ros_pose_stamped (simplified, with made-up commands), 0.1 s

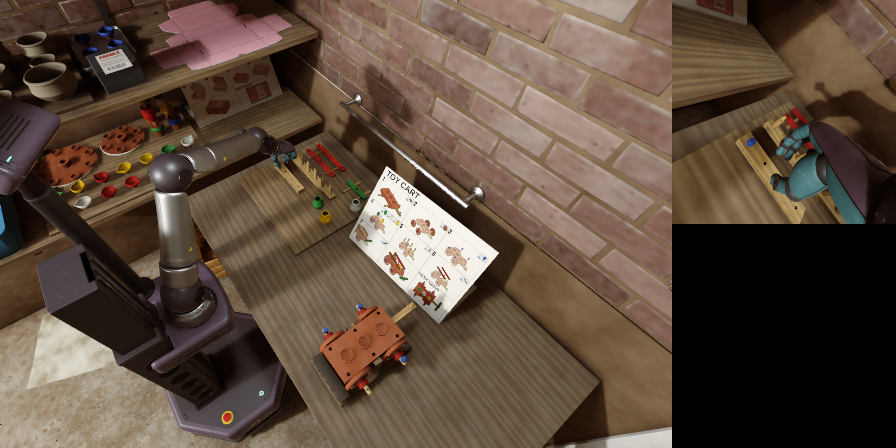R 578 325 894, 0 0 -100, 93 37 0, 27, tips 15 26 125, 24 67 126, 7 68 125, -10 40 66, -21 39 60. Base. Camera 169 -610 1865, 34 48 -81, 81 -58 -1
pose: {position: {x: 0.5780, y: 0.3246, z: 0.8940}, orientation: {x: 0.560, y: 0.829, z: -0.001, w: 0.001}}
gripper: {position: 0.0266}
thumb: {thumb_x: 0.0146, thumb_y: 0.0258, thumb_z: 0.1245}
index: {index_x: 0.0237, index_y: 0.0672, index_z: 0.1255}
middle: {middle_x: 0.0066, middle_y: 0.0675, middle_z: 0.1249}
ring: {ring_x: -0.0101, ring_y: 0.0401, ring_z: 0.0658}
little: {little_x: -0.0213, little_y: 0.0387, little_z: 0.0597}
base: {forward: 0.0000, left: 0.0000, turn_left: 0.000}

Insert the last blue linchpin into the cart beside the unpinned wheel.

pose: {position: {x: 0.5856, y: 0.3769, z: 0.8803}, orientation: {x: 0.540, y: 0.842, z: 0.000, w: 0.001}}
gripper: {position: 0.0267}
thumb: {thumb_x: 0.0147, thumb_y: 0.0252, thumb_z: 0.1245}
index: {index_x: 0.0237, index_y: 0.0680, index_z: 0.1255}
ring: {ring_x: -0.0102, ring_y: 0.0403, ring_z: 0.0654}
little: {little_x: -0.0211, little_y: 0.0387, little_z: 0.0597}
